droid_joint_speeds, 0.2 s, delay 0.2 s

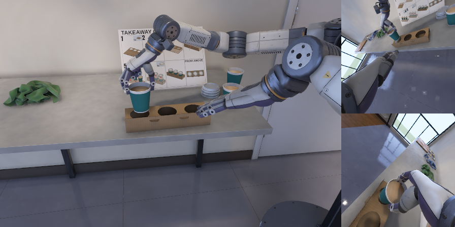R joints 75 30 -55 68 56 -74 17, 734 -199 915, -1 1 -100, 97 23 -1, 70, tips 16 6 125, 24 90 125, 6 90 125, -10 43 56, -22 42 51. L joints 89 53 -77 126 77 -69 34, 467 108 953, 0 0 -100, -75 66 0, 31, tips 56 -104 75, 27 -144 96, 5 -156 100, -18 -144 98, -40 -123 85. Torso joints 585. Base. Camera 640 563 1279, -2 -85 -52, -100 2 0

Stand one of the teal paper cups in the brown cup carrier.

[0.00, -0.01, 0.00, 0.00, 0.00, 0.01, 0.00, 0.43, 0.000, 0.000, 0.000, 0.000, 0.000, 0.000, 0.000, 0.000, 0.000, 0.000, 0.000, 0.000, 0.000, 0.000, 0.000, 0.00, 0.00, 0.00, -0.01, 0.00, 0.00, 0.00, 0.68, 0.000, 0.000, 0.000, 0.000, 0.000, 0.000, 0.000, 0.000, 0.000, 0.000, 0.000, 0.000, 0.000, 0.000, 0.000, 0.000, 0.000, 0.000, 0.00]
